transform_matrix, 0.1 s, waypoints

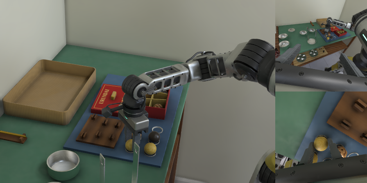R 229 -485 37, 0 0 -100, -22 -98 0, 37. L 271 91 385, 6 -91 -41, -100 -3 -8, 110. Base. Camera 941 270 878, -59 -61 -53, -74 67 5
right matrix: 0.977 -0.215 0.000 0.229 -0.215 -0.977 0.003 -0.485 0.000 -0.003 -1.000 0.037; gripper: 0.037
left matrix: -0.062 -0.996 0.060 0.271 -0.413 -0.029 -0.910 0.091 0.909 -0.082 -0.410 0.385; gripper: 0.110
base: 0.000 0.000 0.000

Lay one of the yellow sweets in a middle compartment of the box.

right matrix: 0.975 -0.223 0.000 0.223 -0.223 -0.975 0.002 -0.490 0.000 -0.002 -1.000 0.082; gripper: 0.036
left matrix: -0.062 -0.996 0.060 0.272 -0.413 -0.029 -0.910 0.091 0.909 -0.082 -0.410 0.385
